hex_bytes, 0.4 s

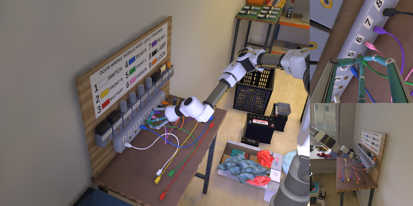R -27 941 1167, -70 61 38, 53 79 -29, 6, tips 0 -3 197, 10 8 199, -10 8 199. Base. Camera 1025, 0 58 82, 100 0 0

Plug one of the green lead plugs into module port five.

7FF7D6830800800800E958007F28088008008008038037F4800800800
